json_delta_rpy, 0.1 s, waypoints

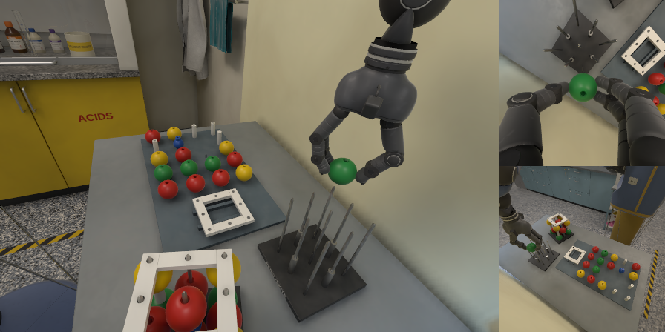R 941 -310 230, 0 0 -100, -62 79 0, 43, tips 0 -33 176, 15 32 178, -15 32 178. Base. Camera 628 -567 471, 34 74 -59, 93 -35 9

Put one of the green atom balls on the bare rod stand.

{"arm": {"position": {"x": -1.3, "y": 0.2, "z": -2.7}, "grip": 0.18, "thumb": {"thumb_x": 0.0, "thumb_y": 8.6, "thumb_z": -2.3}, "index": {"index_x": 0.0, "index_y": -7.5, "index_z": -1.5}, "middle": {"middle_x": 0.0, "middle_y": -6.6, "middle_z": -1.3}}, "base": {"forward": 0.3, "left": 0.1, "turn_left": 0.0}}
